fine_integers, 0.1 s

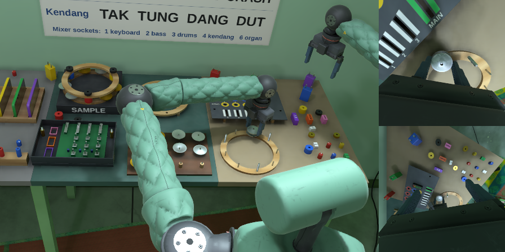R 922 -173 281, 0 0 -100, -68 -73 0, 110. L 811 30 29, 0 0 -100, -70 -72 0, 50. Base. Camera -487 271 1166, 74 1 -67, 10 -99 10
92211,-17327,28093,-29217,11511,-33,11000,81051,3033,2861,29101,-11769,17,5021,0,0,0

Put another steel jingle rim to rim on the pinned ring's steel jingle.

92215,-17334,28093,-29230,11515,-42,11000,81082,3099,2395,29099,-11767,18,4232,5,-4,1
